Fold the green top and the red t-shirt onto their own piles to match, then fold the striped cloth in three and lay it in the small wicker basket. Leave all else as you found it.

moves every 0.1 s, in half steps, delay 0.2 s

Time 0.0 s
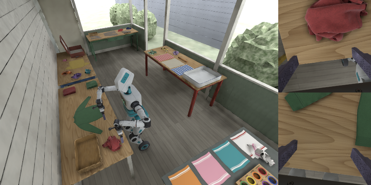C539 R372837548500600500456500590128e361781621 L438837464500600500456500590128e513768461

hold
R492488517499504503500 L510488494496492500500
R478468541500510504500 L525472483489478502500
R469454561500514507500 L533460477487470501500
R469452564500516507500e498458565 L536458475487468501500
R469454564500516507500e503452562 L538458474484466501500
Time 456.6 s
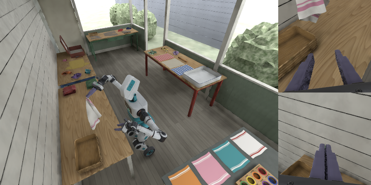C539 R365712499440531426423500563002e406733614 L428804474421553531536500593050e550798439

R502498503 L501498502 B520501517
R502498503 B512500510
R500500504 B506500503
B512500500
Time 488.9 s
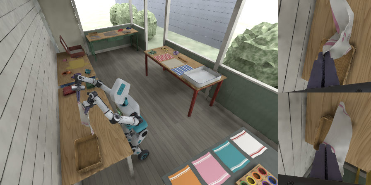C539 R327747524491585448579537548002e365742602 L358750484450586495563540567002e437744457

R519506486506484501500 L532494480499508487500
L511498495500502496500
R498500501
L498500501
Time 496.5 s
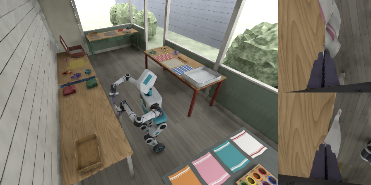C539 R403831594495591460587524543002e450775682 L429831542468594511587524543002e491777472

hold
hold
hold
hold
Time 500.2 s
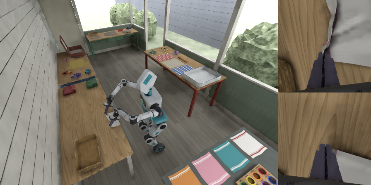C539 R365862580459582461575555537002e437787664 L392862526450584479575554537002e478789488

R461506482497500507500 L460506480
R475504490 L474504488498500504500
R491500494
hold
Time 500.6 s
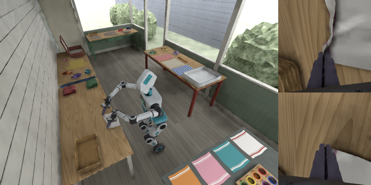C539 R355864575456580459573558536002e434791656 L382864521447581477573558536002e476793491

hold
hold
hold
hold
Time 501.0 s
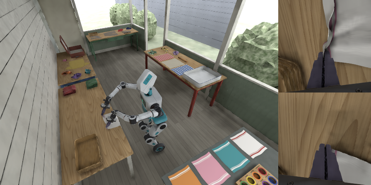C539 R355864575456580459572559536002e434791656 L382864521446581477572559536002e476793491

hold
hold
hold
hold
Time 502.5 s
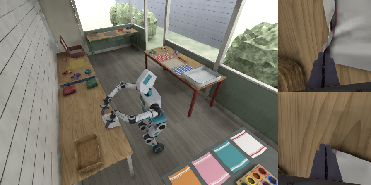C539 R352863574455579459572559536002e431791655 L379863520446581477572559536002e473793490

B559500500
B562500500
B562500499
B559500499
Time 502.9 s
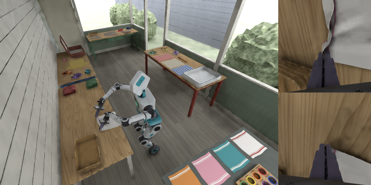C539 R331863567456580459572559536002e410791648 L358864513446581477572559536002e452793483

B554500500
B546500500
B535500500
B522500500
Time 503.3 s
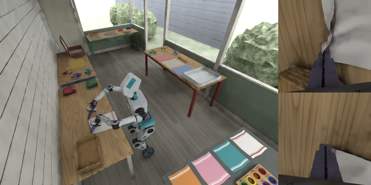C539 R306864559456580459573559536002e386791640 L333864505446581477573559536002e427793475

B509500500
hold
hold
B501500500
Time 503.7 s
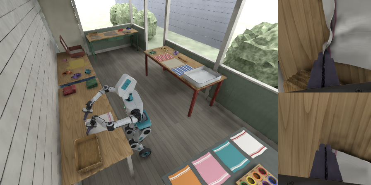C539 R295864556456580459573559536002e375791637 L322864501446581477573559536002e417793472

hold
hold
hold
hold
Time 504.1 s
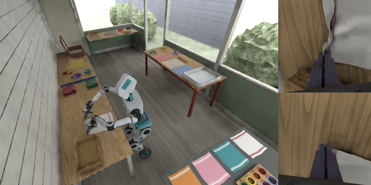C539 R296864556456580459572559536002e375791637 L322864501446581477573559536002e417793472

hold
R504486502 L504486502
R510472505499502503500 L509472504499502503500
R520466509 L518466506
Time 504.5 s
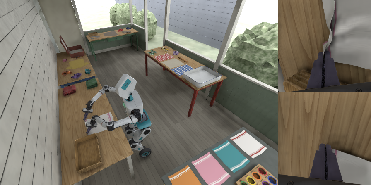C539 R296864556456580459573559536002e375791637 L322864501446581477573559536002e417793472

R527472514498502501500 L526470508499502503500
R535476519498502501500 L533476512498502501500
R543478520499502503500 L540478515497502502500
R551482525499502503500 L545482517498502504500
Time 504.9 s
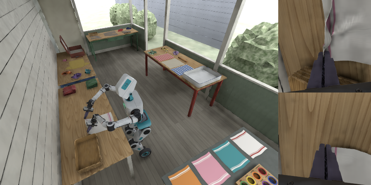C539 R299857558454579459572560534002e377787642 L326857503444580477572560535002e418789468

R556488527498502501500 L551488518499502503500
R560494529498502501500 L555494520498502501500e513482483
R563500530499502503500 L559500523498502501500e510484487
R564504531499502503500 L560506522498502501500e509492488
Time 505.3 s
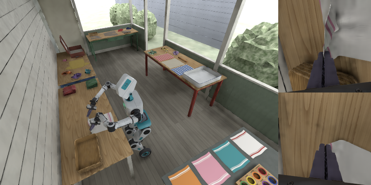C539 R310853563451577459571562533002e382784652 L336854506442578477571562533002e421786464

R564508531498502501500 L557510521499502503500
R561514531498502501500 L555514520
R557520528e529512539 L554520519498502501500
R552524524499502503500e525512529 L549524519
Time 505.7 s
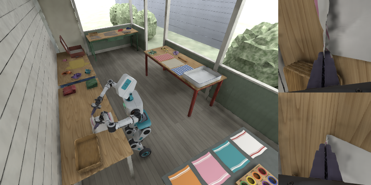C539 R324854570449576459570564531002e389785664 L349854511440577478570564531002e423784461

R547528523 L544528518499502503500
R539530518498502501500 L534530514499502503500
R530532514498502501500 L528532511498502501500
R521536511499502503500 L520536506498502501500
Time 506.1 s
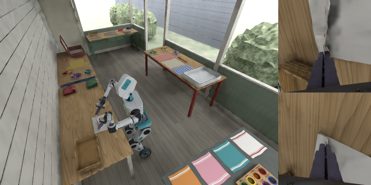C539 R336859575447574459570566529002e395788671 L360859515438576478570565529002e423787461

R514534508 L512532504499502503500e497514502
R507520503 L506520501e498506501
hold
hold
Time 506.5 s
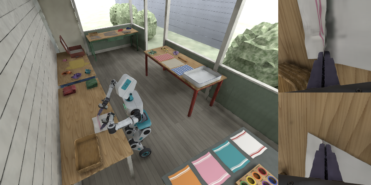C539 R341866578445573459569567528002e397792674 L364866517437574478569567528002e422791462

R500500500
R500500500500502500510 L500500500499500498510
R500502500504502495506 L500500500501500494506
R500502500507500489510 L500500500504500488510
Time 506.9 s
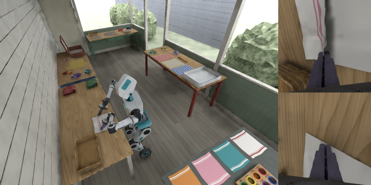C539 R341867578445573459569567528002e397793673 L364867517437574478569567528002e422791462

R501500502508502486500 L500500500505500485500
R503498501508502486511 L501498502508500486516
R503500501508502486500 L503498501508500486500
R502500499508500486506e486478485 L503500501505502485506
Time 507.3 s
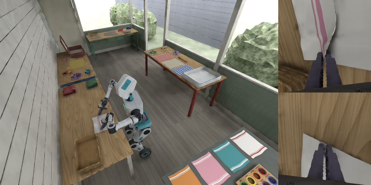C539 R341867578452580464575558530018e394790670 L365867517445581481575558530018e423790461

R501500502508502486500 L503500501505500485500
R503500501508502486500 L504500502507500484500
R506504501512502481500 L506504501509500480500
R504504502514502477500 L506504501510500475500
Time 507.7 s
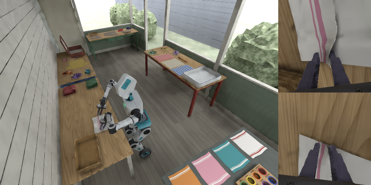C539 R342867578460586469581550532024e392786668 L365867517453587485581549532024e423788460

R504504502516502476500 L507506503511500472500
R507506503518502475500 L507506503512500474500
R507506503518502475500 L507504503510500475500
R508504502516500476500e478486457 L509504504510500475500
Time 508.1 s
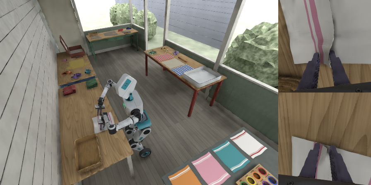C539 R343868579475594479588532535024e387783661 L366868518470595492589531535024e424789459

R516502507509500485500 L516504507506500482500
R522502510503500493500 L522502510503500493500
R526500512501500497500 L526500512501500497500
R525500510501500497500 L525500510501500497500e504490495
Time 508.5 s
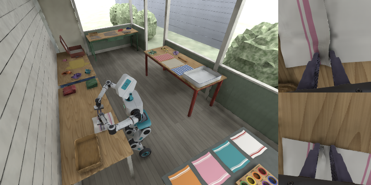C539 R345869579488599488592515537024e383781653 L369869519485599497592515536024e423791460

R525502510502502496500 L524500509501500497500
R527498509502500496505 L525498510501500497505
R531482504 L527484514501500497500
R538468500501500497510 L530468519501500497510
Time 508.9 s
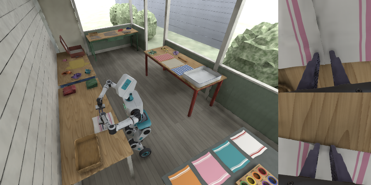C539 R352869582491599489592512537024e385781656 L375869521487599498592513536024e424790460

R541462498 L531460521
R544464499e512480512 L534462521501500497500
R561474507501500497500e517482520 L551474530502500496500
R583488517 L572488540
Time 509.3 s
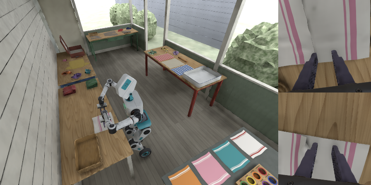C539 R360861582492599489592512537034e387778659 L382861525488599499592511537034e424786460

R592494521502500496500 L582496546501500497500
R587494519 L576494543
R554498511 L546496526
R518500503
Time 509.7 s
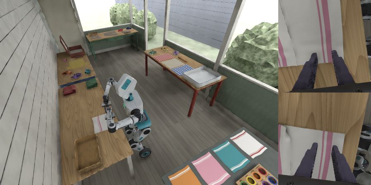C539 R379859586493599490592510537034e392777665 L399859534490599500593510537034e423784462

L500502500
hold
R501502502 L501504502
R507518503503500501500 L506516501499500498500
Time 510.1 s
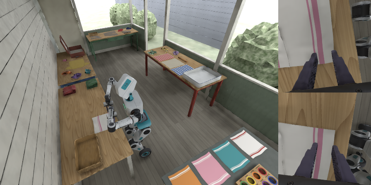C539 R381859586494599490593509537034e393777666 L400859535490600500593509537034e422784462

R511534503507500503500 L509532504496500498500
R512540504509500504500e481498472 L513540506496500498500
R512538504508502502500 L513538506497500499500e491512515
R508526505 L508528502497500499500
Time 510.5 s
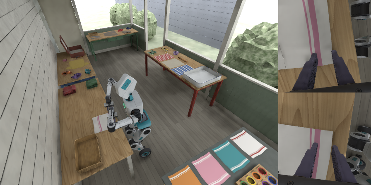C539 R383864587493600494592509537034e391778664 L402864536491600498593509536034e421786464

R504516502 L503516501
R500512500500500500500 L498512501
R499510498 L500510500
R500510500 L500510500
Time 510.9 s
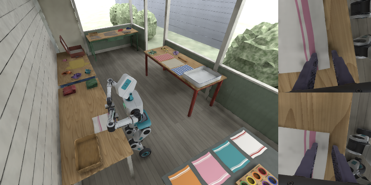C539 R384869587492600496593509537034e388778661 L403869537492600496593509536034e420788466

R501510502 L500510500
R500506500
hold
hold
